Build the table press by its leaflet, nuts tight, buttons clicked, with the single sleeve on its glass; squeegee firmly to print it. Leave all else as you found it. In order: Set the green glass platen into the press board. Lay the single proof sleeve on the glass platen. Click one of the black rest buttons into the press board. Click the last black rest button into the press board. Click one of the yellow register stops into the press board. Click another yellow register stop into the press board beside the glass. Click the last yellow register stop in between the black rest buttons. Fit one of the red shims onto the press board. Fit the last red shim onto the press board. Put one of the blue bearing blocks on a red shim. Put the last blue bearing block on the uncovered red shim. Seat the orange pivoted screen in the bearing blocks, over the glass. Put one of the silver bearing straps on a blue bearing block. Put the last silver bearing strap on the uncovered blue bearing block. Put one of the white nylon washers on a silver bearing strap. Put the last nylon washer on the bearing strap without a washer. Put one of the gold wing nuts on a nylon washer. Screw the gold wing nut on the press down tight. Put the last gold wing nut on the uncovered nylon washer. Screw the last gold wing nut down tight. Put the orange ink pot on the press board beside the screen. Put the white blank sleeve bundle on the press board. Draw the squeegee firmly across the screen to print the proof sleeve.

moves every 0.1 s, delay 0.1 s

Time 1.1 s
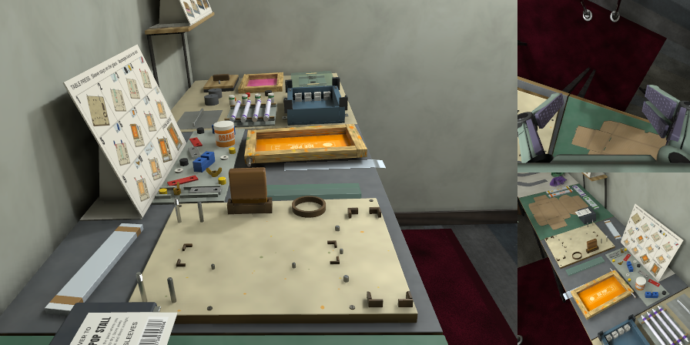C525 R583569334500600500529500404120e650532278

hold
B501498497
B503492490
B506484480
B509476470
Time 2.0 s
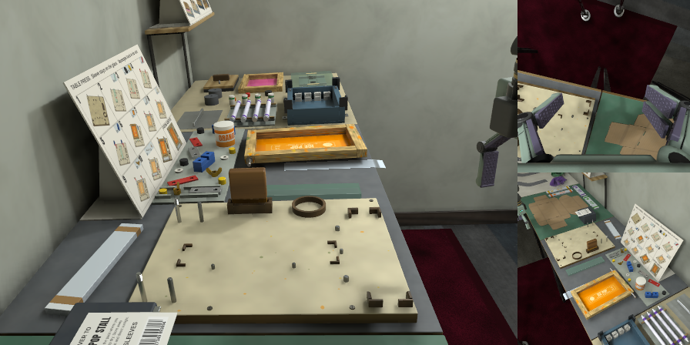C525 R569569365500600500516500401120e630532298

B515459448
B514461450
B513465455
B511471462
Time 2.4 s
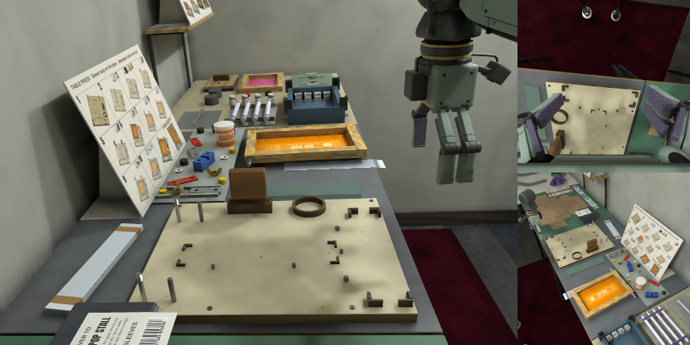C525 R558569401500600500501500400120e608532326

B509476469
B507484478
B504492489
hold
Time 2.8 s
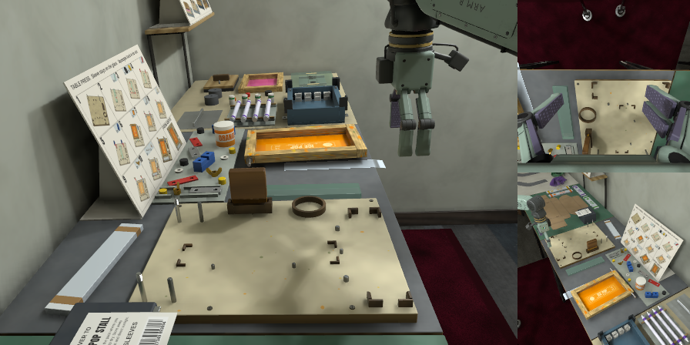C525 R554569422500600499492499400120e597532345

hold
hold
hold
R498501502
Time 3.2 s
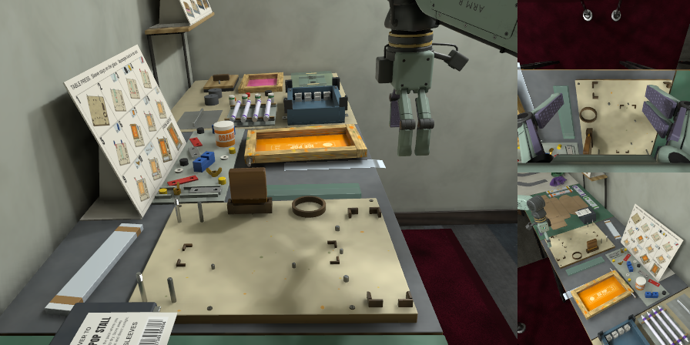C525 R554568421500600500492500400120e597532345

R489508511
R478516522
R471522529
R467524533500501500460
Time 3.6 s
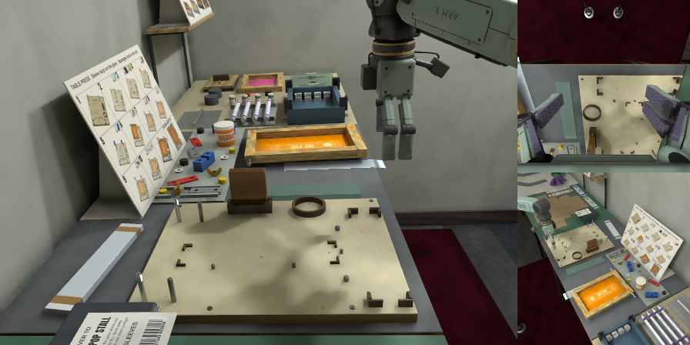C525 R548573427501600500492500400120e591532349

R466524535500501501460
R465525536500500501460
R466525535501500501460
R466525534501500501460
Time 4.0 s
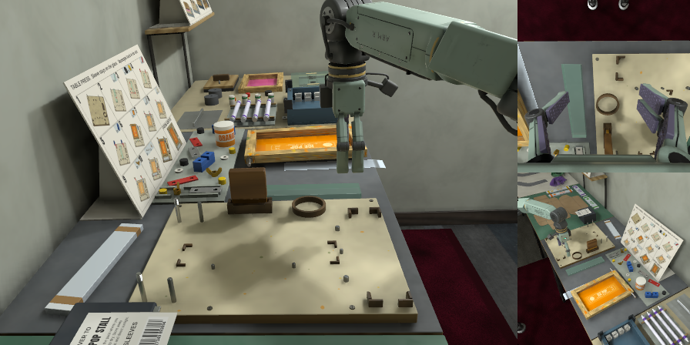C525 R533584442501600499492499400102e574534360

R466524534500501501464e472508532
R465525535e473508535
R467524534
R470522531
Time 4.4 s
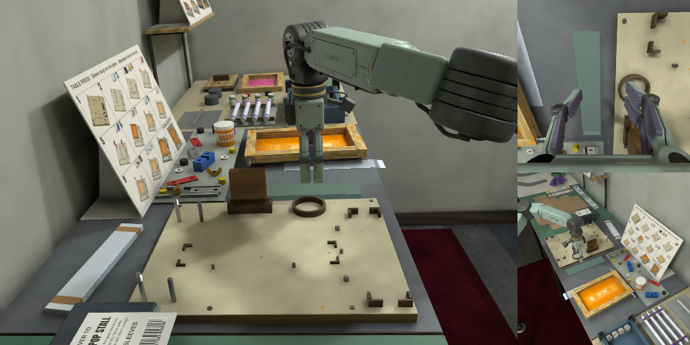C525 R518594456501600499491499400066e561538375

R477516523
R484511515
R492509507
R497509502
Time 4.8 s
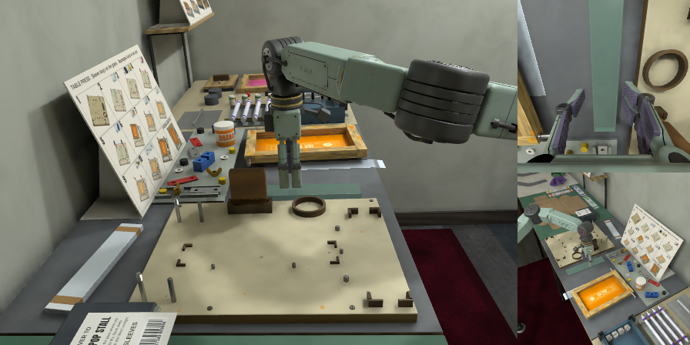C525 R509601464501600499491499400062e554542386

R500506500
R500503500
R500502500
hold
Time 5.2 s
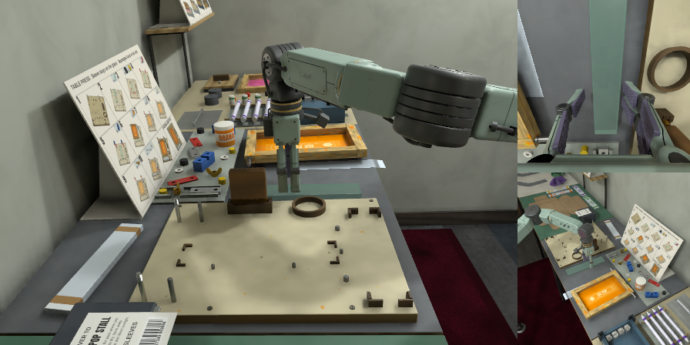C525 R509603465500600500491500400062e553543386

hold
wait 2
R502504498
R503509495
R502511496
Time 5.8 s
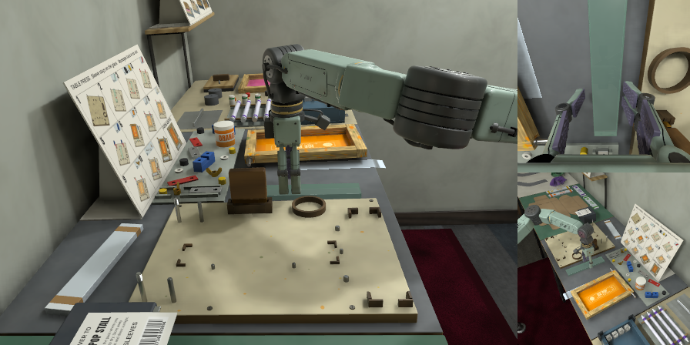C525 R510605464500600500491500400062e553544386

R500509499
R500508500
R500507500
hold
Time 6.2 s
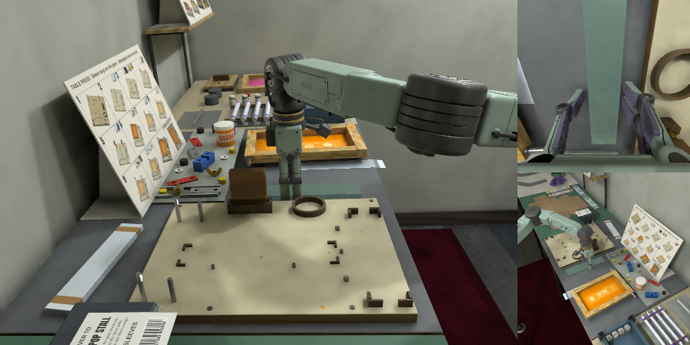C525 R510609463500600500491500400062e553546384

R500502500
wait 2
R500499500
R500497500500500500490
R500497500500500500478
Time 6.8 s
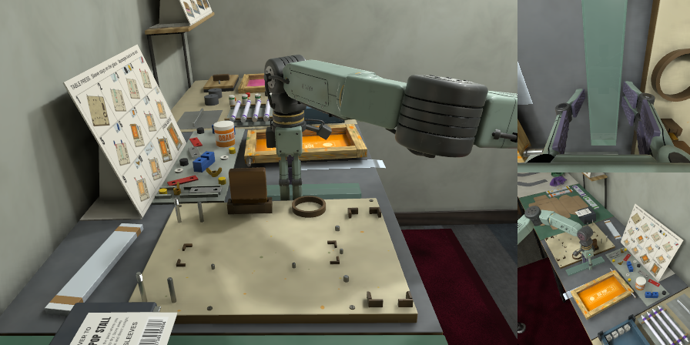C525 R510609463500600500491500400062e553546384

hold
hold
hold
hold
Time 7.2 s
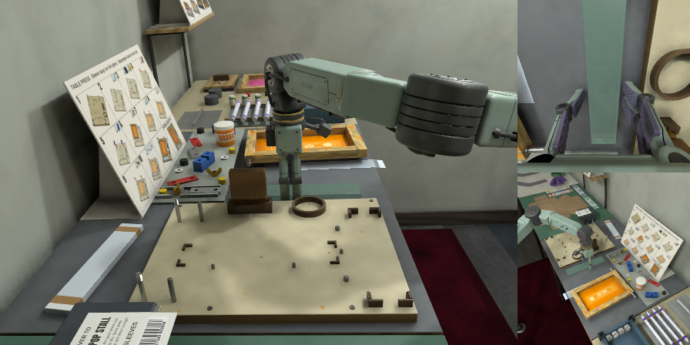C525 R510608463500600500491500400060e553546384

hold
hold
hold
hold
